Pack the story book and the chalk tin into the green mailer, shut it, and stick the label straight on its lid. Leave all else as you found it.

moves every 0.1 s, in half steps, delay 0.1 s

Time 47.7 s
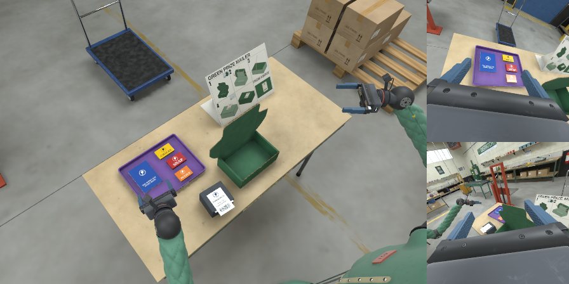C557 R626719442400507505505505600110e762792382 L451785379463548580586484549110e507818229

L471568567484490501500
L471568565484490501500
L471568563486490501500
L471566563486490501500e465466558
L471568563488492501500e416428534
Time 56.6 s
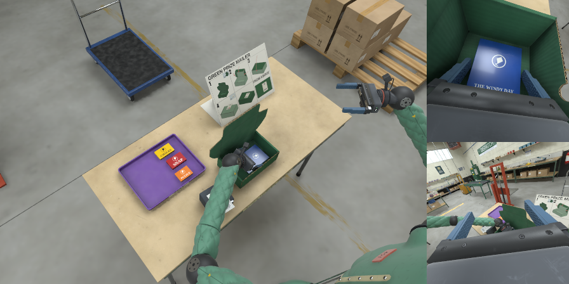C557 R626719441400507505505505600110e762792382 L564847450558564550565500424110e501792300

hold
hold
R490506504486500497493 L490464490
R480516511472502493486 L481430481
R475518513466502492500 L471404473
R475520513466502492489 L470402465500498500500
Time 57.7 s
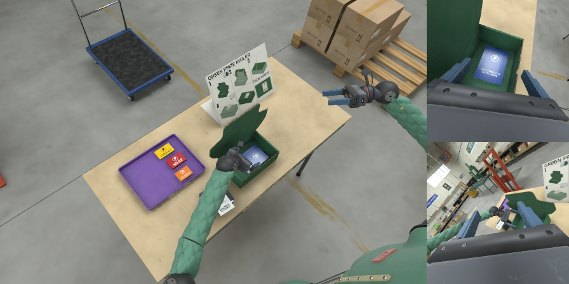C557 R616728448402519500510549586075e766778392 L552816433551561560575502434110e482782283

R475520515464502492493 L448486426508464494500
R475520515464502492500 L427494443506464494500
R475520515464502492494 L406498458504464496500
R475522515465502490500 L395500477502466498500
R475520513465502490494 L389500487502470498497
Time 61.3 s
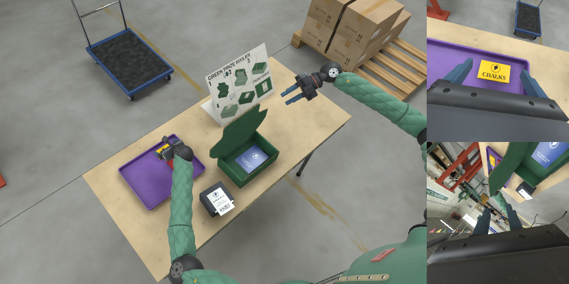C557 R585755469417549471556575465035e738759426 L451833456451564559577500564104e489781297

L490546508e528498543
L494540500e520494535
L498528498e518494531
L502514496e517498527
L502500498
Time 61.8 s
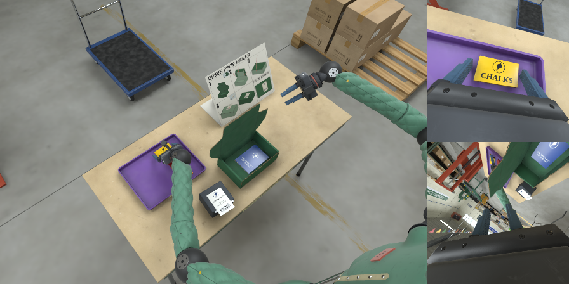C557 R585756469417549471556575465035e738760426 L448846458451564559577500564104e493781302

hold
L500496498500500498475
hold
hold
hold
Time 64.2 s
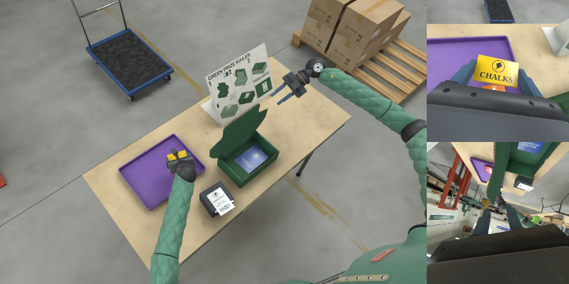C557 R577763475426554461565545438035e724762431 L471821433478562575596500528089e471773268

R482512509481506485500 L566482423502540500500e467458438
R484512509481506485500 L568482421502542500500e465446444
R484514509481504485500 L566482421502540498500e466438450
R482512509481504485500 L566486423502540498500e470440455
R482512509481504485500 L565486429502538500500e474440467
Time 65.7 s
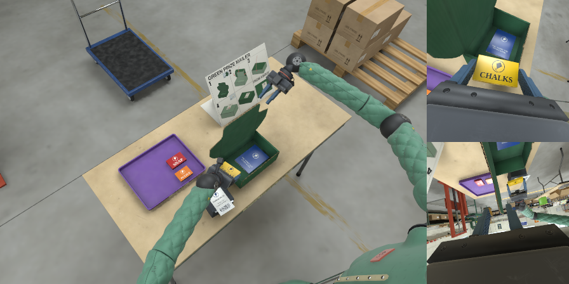C557 R567772481438557446565499424035e704761438 L533816417549562561578500437089e461750266

L574506577498518502500
L572506577498516502500
R500494496 L569506571498514502500
L561506559500514502500
L538500534
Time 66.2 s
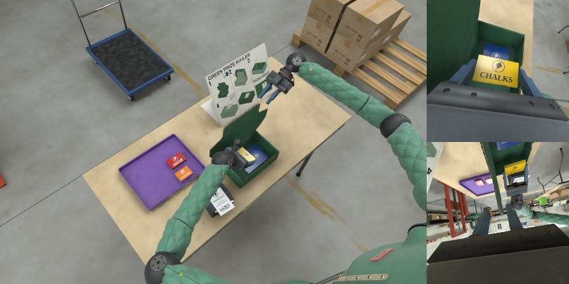C557 R567772481438557446565499424035e704761438 L552819438557564551567499426089e472756293

L510496510
L498494496500500500500
hold
hold
R494506492500500500497 L515520511
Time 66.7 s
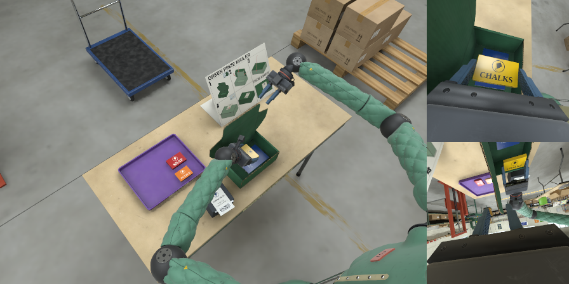C557 R567771481438557447565499424035e704761438 L555820441559564549565500424089e476757299

R485514485 L527546523
R481516481 L535562528
R479514481 L533564530
R479514479502500500500 L527556521
R481514479502500500493 L514546509502498502500e535530524
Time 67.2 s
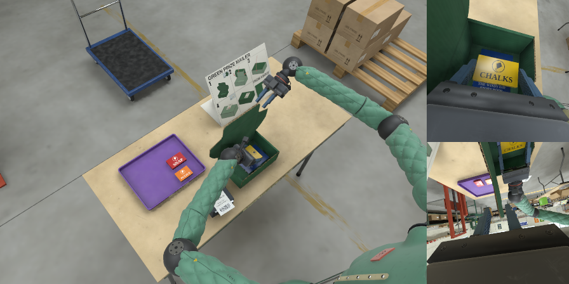C557 R563776478438557447565499424032e702763437 L563834448559564549565499424089e484765306

R483512479 L506534502
R485512483500500500489 L502528498
R487510487 L502524496
R487506489 L500522498
R492502490 L500512498
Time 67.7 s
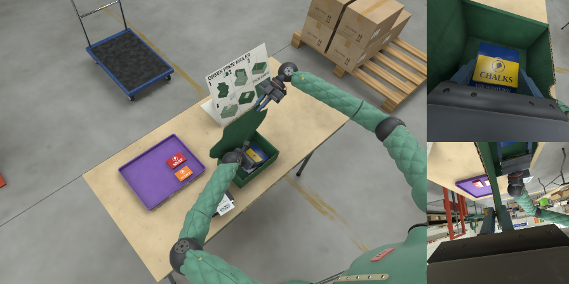C557 R559780474438557447565499424014e700765437 L564844449558564550565500424089e489770308

hold
hold
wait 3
R500494496
hold
hold
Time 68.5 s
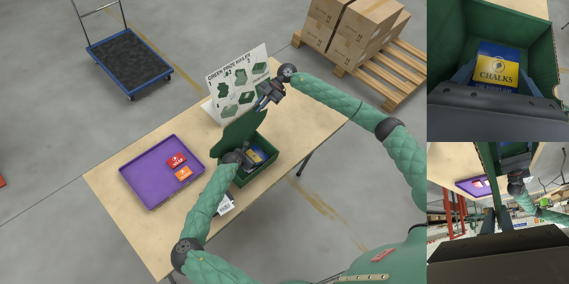C557 R558780473438557447565499424014e699766436 L564844450558564550565500424089e490771308

hold
R500496496502500500486
hold
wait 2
R502498494504500506500 L500502496
R506498490515500513500
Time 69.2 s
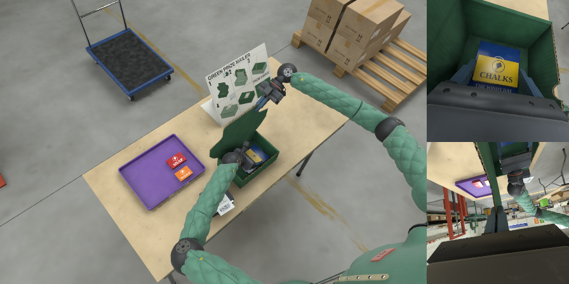C557 R558780473438558447565500424002e699765436 L564844450558564550565500424089e490771308

R509500486521500519500
R513500483525500523500 L502504496
R513502483529500527500
R511504483531500527500
R511504485529500527500
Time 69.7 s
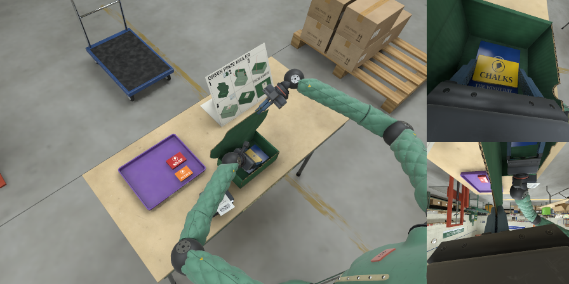C557 R560780470428556458563525426002e710768433 L564844450558564550565500424089e490771308

R509504486529500527500 L500504496
R509506486529500527500
R509506486529500527500
R509506488529500527500e518542467
R509508488529500527500
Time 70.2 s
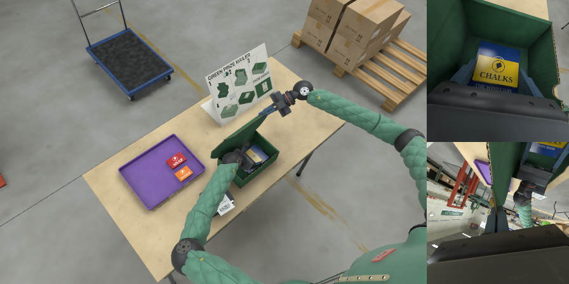C557 R563782467416547473553557438002e722773426 L564844450558564550565500424089e490772308

R507508488529500527500
R506508490529498525500
R504508492529498525500
R502508494527500525500
R502508494529500527500
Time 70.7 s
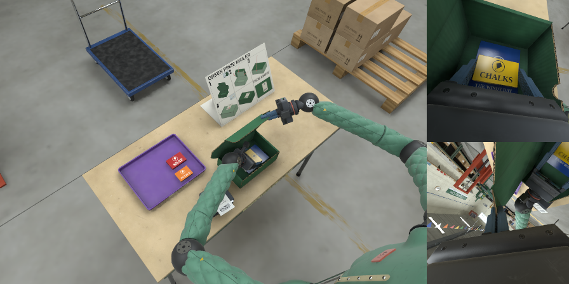C557 R565784464407533483537582457002e729783417 L564844450558564550565500424089e490772308

R502510494529500527500
R502510496529500525500
R502510496529500525500
R500510496529500525500
R500510496527500525500
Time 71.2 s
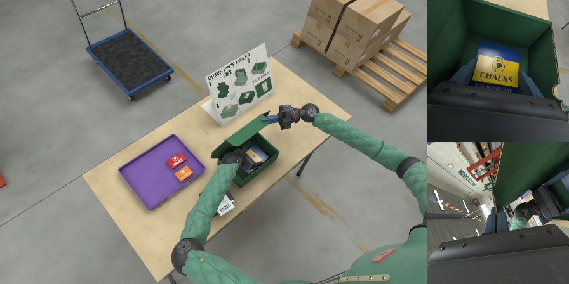C557 R566787463402514490516597482002e728798405 L564844450558564550565500424089e490772308

R500510498529500525500
R498510498529500525500e433578437
R498510500529500525500e427572439
R498510498529502527500e427564443
R498508500529502525500e428552451
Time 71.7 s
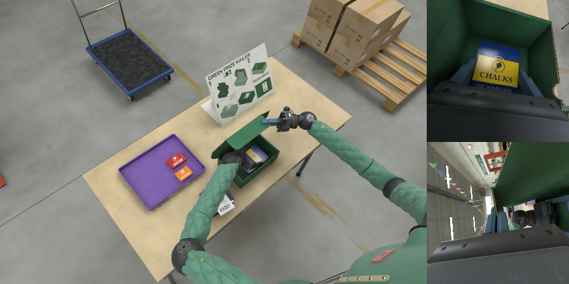C557 R566790463401494490493599509002e716816388 L564844450558564550565500424089e490772308

R496508500529502525500e424546454
R496508500527502525500e426536461
R496506500523502523500e435528471
R498504500515504515500
R498500498506504508500
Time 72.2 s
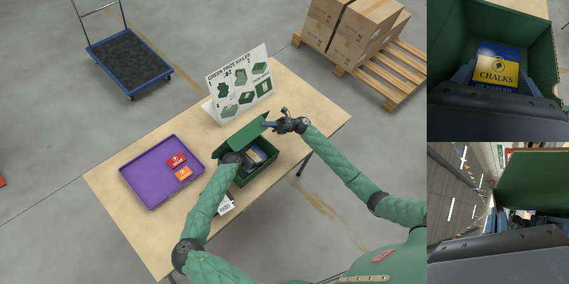C557 R566793464404475485472590533002e700827377 L564844450558564550565500424089e490772308

hold
hold
L500496496
hold
hold
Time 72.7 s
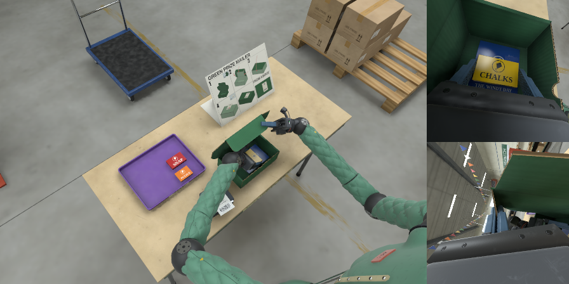C557 R566793464405473485469588536002e698828376 L564844450558564550565500424089e490771308

hold
R500494498494502496510 L500496498500500500513
R500492498488502491519
R500490500483502487500
R500488500481500485526
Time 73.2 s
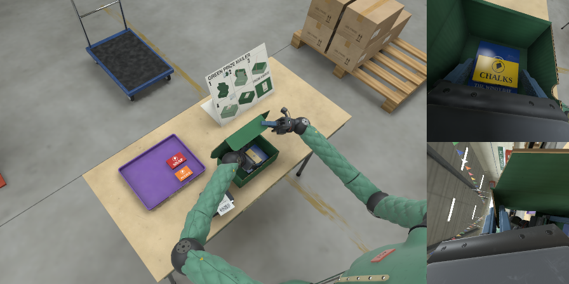C557 R566792464404477487474592530019e701827377 L564844450558564550565500424102e490771308

R500488498481500483500
R500488498481500483513 L498492494
R502490498481500483500 L489468486504500498500
R506488498481500483514 L479442477506500496493
R508486498481500485500 L466424462506498494500
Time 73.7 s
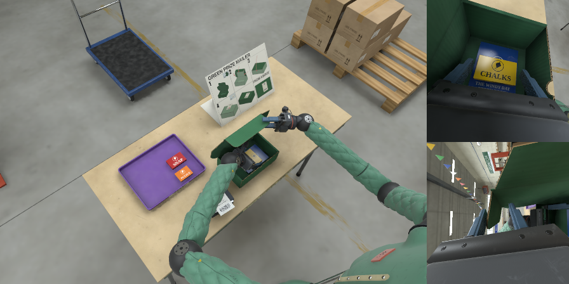C557 R566790464401490490489599513058e712819386 L562840448559563551565500424102e488771307

R508488496481500483508 L457422448508496492478
R514486495481502483500 L453432434508492492500
R524486497481504483500 L452446424508488492491
R536484498481506483500e549452530 L444454423506482494500
R544480498483510485500e555446527 L436464425504478494500
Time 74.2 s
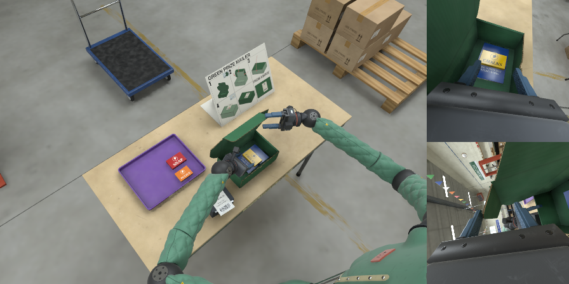C557 R570788464400504493505600495070e726807396 L550823432558556559571501430071e474764287

R546480498483512485500e561436529 L429470431502472498500
R546482502485512483500e560430533 L421476436500468500500
R541486512487512483500e548428536 L415474442498468504500
R529492523487512483500 L413476446498470510500
R520494533487512481500 L418472462501478520500
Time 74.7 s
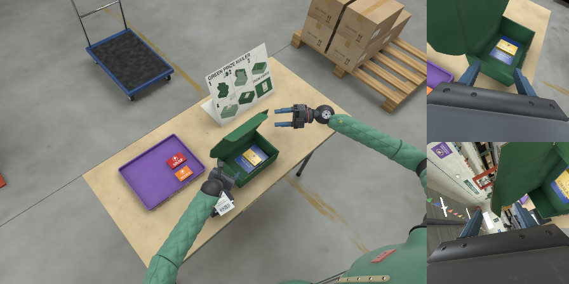C557 R582784466402519502518596479070e745788403 L529816415539556573588502452071e462754264

R512500541489514480500 L429474479501488528500
R510502548491514480500 L444470503502498534500
R510502550491514480500 L457472512502504536500
R510502548491514480500 L465472518502508536500
R512500547491516480500 L463472516502510536500e491460530
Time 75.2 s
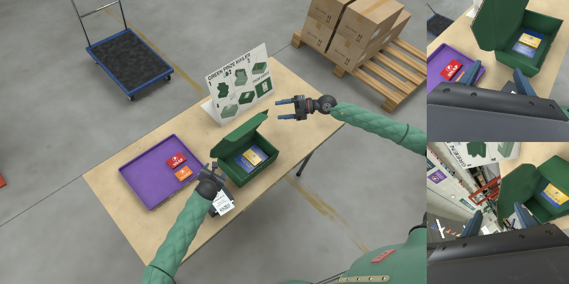C557 R585785479408537512531589466070e748770414 L513809414518562576586528457071e459752255

R512500545491516480500 L463472514502510536500e493462530
R512500543491514480500 L463472514502508536500e495468530
R510500546491514480500 L463472516502508536500
R506504546491514480500 L463472516502508536500
R492510546491514480500 L463472516502508536500
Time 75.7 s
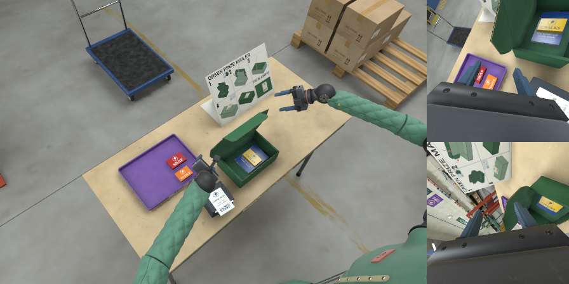C557 R588786492418554519541579454070e745764420 L502803419503565576568554451071e457743260

R474520541493512482500 L465472520502510534500
R457528530496508490500 L470472535502508532500
R449530516498504496500 L478472551501506528500e509476562
R452526508 L495480558501504518500
R464518504 L507486558
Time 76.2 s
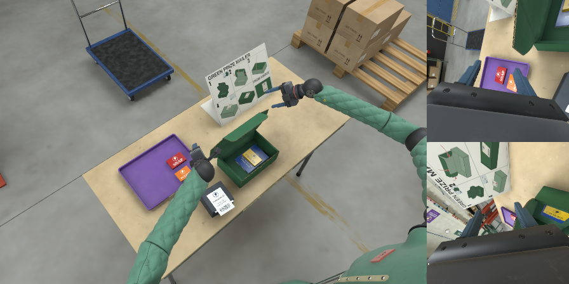C557 R578793501425563522545572447070e731768425 L495796429490563577546572447071e457736268

R482508499 L508494532
hold
R500492496 L500494494
L502496496
hold
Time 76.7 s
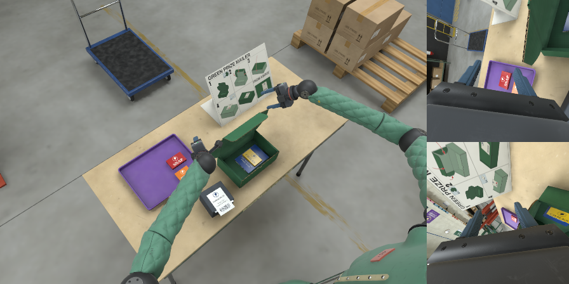C557 R575795502425563522545572447070e725771426 L496795435490563577545572447071e459736275

hold
R500500500 L500500500
L500500500
hold
R502496496
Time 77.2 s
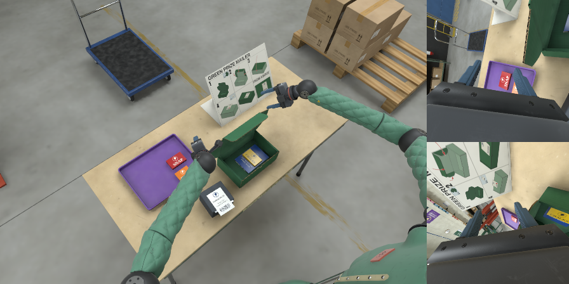C557 R575796502425563522545572447070e725771426 L496796436490563577545572447071e459736276

hold
hold
R485496489502500500500 L514500507502500502500
R475498477502500502500 L527500513
R482500467502500502500 L534500502502500502500
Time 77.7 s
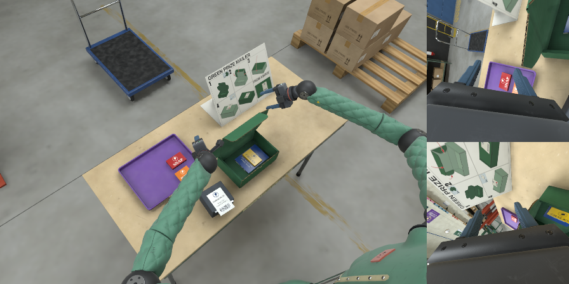C557 R573796501425563523545572448070e725772426 L498796437489562578544573448071e460737277

R498500460 L533498488e507512512
R510496457 L537498478e504510506
R510496453 L539498480e506514510
R504498454498500502500 L543498486502502496500e509516514
R500500454496498502500 L544500492502504492500e509514514
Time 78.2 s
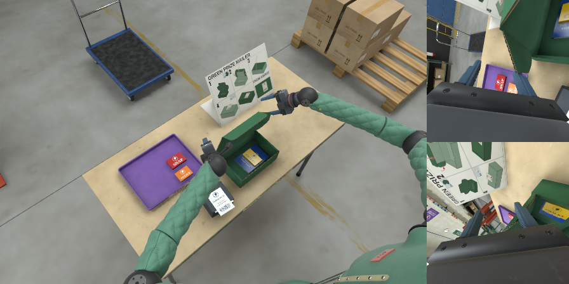C557 R574796491425562523545573449070e729772424 L507796434489562578543573448071e461739277

R494502454488492505500 L544504498501508486500e507510512
R490504454480488505500 L544506502501512480500e505504512
R484504455474484503500 L544508508501516474500e505496518
R480504457470480503500 L543506512499518470497
R476504459470482503500 L541506512497516470500
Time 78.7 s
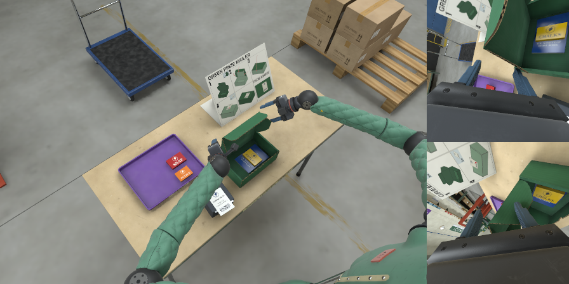C557 R572798480422563506549566443070e730773423 L518798434508563578549566442071e461739278

R478504461472486501487 L535502510497514474488
R490502468482492501500 L526502499499508484500
R505500476494496502479 L520500489502502494492
R515500475504500504500 L521502479506500502500
R519504471508500508493 L523502475510500508494
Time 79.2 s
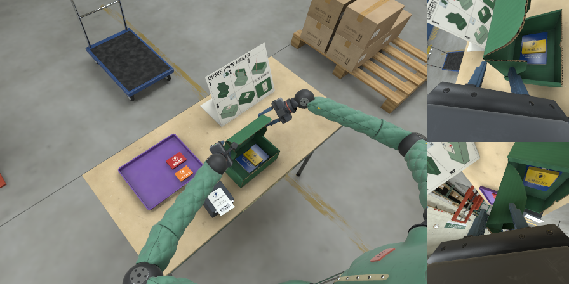C557 R570800473422561489553557438049e726775423 L526800435523561576553557438048e462737281

R519508471512500509500 L521508473513500511500
R519512473515500511496 L521512475515500513496
R517514477519500515500 L519514477519500515500
R517516477519500517497 L519516477521500515500e517568477
R515518477521500517500 L519518479521500515500e521574475
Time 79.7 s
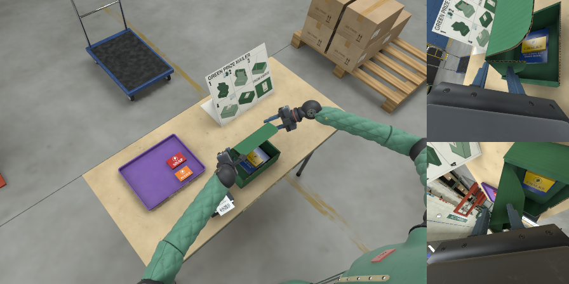C557 R575803467415553496546570446037e736776418 L531803429517553583546571446038e463751273

R515518479519500515500 L517516481519500515496e531588471
R511516481517500513500 L515516485517500513500e539596470
R509512486513500511500 L513512487515500511500e545598472
R505510488510500510500 L512510491512500509500e557610469
R505512488510502510497 L510512492510500510500e570622465
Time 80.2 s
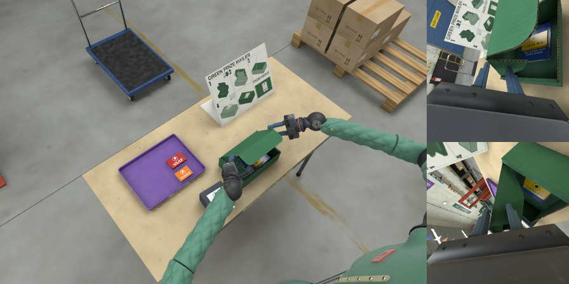C557 R579807462410542503537582457036e744780411 L535807425511542590536583457035e471773263

R505514488512502509500 L510516490512500509500e586628462
R507514488512500509500 L508516490512500509500e592620464
R507518486510500510500 L507518488512498509500e602616465
R507522484513500511500 L509522486512498509500e616618464
R509524484515500511500 L511526485515498511500e621606466
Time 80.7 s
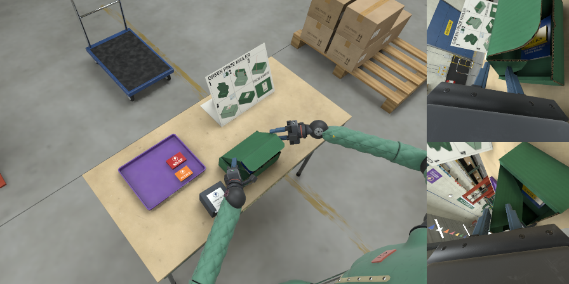C557 R581811460406534507529589466034e747784405 L537811422508534594529589465035e492804252

R509526484515500511500 L511526485515498511500e615590471
R503518488510500510508 L506520490512498509507e597568481
R494498500 L494500502e562540503
R487478515502500502516 L485480513502500502516e533516520
R483472519500500500500 L481472517498500500500e521510529
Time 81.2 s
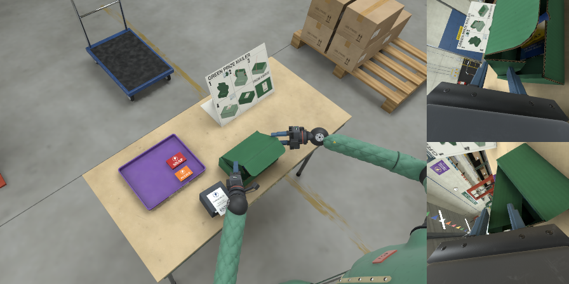C557 R582815459404526510523594473050e748792397 L538814421506526596523594474051e517824245

R491472518 L480472509e513506523
R507474520 L476474493
R523476523500500500500 L471478479
R529480523 L469482471
R525484519500500500503 L473486475
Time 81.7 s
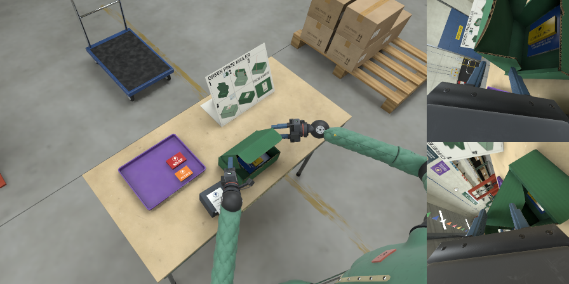C557 R583809465404526509523593473050e747789400 L531809421506527596523593473051e518825246

R512492509500500500503 L487492487
R504498500500500500503
R500498498 L500498498
hold
hold
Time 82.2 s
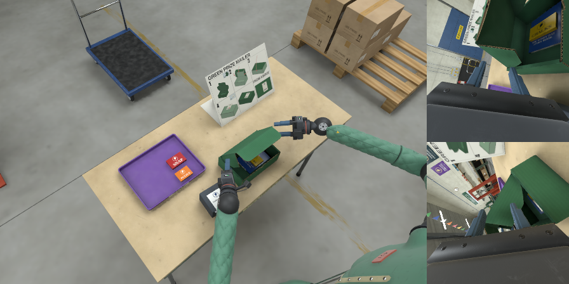C557 R586808467404526509523593473053e748788400 L529808419506527596523593473051e514823243

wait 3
R500496496 L500496496
hold
L498496496
R500496496
L500496496
R500494496 L500498498500500498496
R500482496496502492500 L496504504492504490500
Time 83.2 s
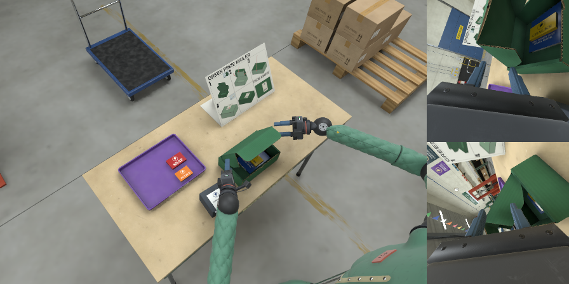C557 R586808467404526509523593473053e749788400 L528808418506527596523593473051e514823243

R498466494489506484504 L492510510483508481490
R500454494487508479500 L489512513479510475500
R502452492485510477507 L487514513477510473484
R504448490483510477500 L489512513475510473500
R504448490483510477500 L491512512475510473479
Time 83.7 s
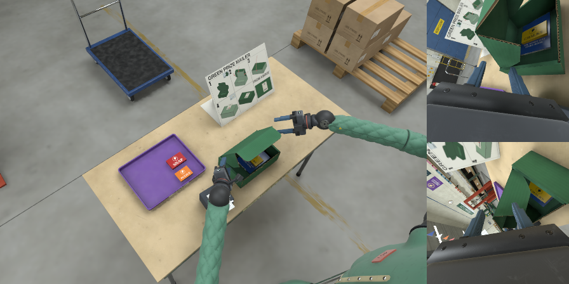C557 R586799466410542512535585461060e752770411 L526811422519540590538581456041e503815248

R504446490483510475500 L491512512475510473500
R502448492483508475505 L490510510477510475494
R499448488483508477500 L490512510477512473500
R497448486483510477500 L489512513477512473494
R483454473485510479500 L489510513477510475500
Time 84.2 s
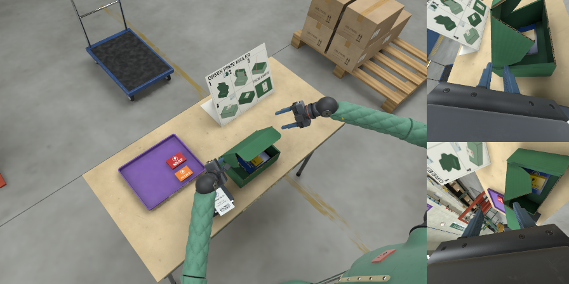C557 R586786464423563511548568445065e749762418 L523816426539551576550558435018e495806258

R464456460487508481500 L490508510475510473495
R450470450491504484500 L490508510477510473500
R439484443496502492503 L488508511477510475496
R435492441e425538518 L490510510477510475500
R435496441498500500500e427536514 L491506512477510475493
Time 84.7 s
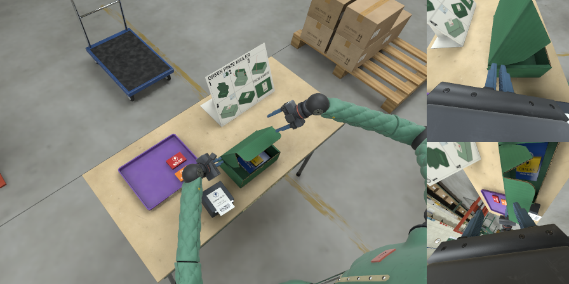C557 R574778453432573509553556437065e734765425 L520819430559555560554528421008e493801269

R433498441 L491512520477510473500
R435500441500500500500 L494516532477510475500
R435500443 L503528554483508481500
R435500445 L510534576490504490500
R443506449 L524542575496502496500
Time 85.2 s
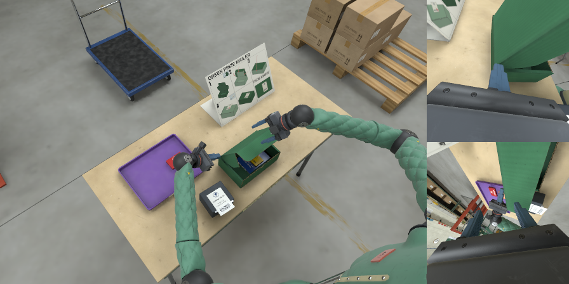C557 R556779438433573508553556436068e715775427 L519825440575550544550501413000e498797288

R452512452e438528499 L535540560
R462516460 L544534532
R470518467 L547526512
R483524475 L534514500
R497530484 L514502497
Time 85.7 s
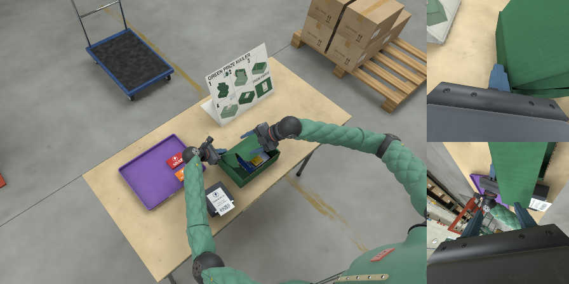C557 R545784428433573508553556436068e702782427 L529835452576550543549500413000e507796303

R507536486
R513538483
R515540481
R513538483500500498500e512510489
R509540488498500496500e506508492
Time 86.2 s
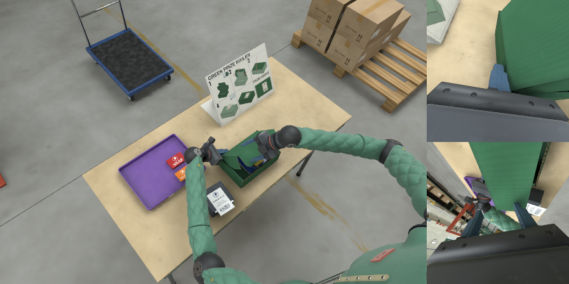C557 R548794424433573508553556436068e705787423 L530836452575550543550500413000e508797303

R506540490498500498493e502512490
R504540492500500500500
R504534492504500504490
R504528492510500508500
R506526490512500509493
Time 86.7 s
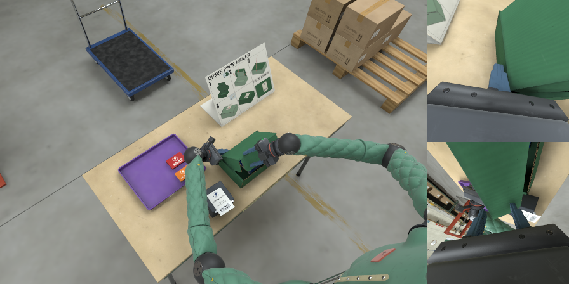C557 R549805422432573508553556436052e709790419 L530836452575550543550500413000e508797303

R504526492517500511500
R502528496519500515497
R498526500521500517500e519524473
R496524502521500515500e515522475
R496514502514500509500
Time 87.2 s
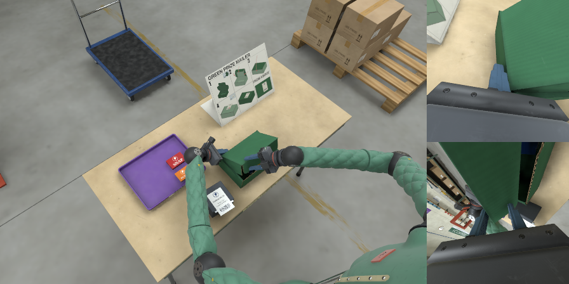C557 R550812421424562519545572447044e716795412 L530835452575550543550500413000e508797303

hold
hold
hold
hold
R502508496502502502500
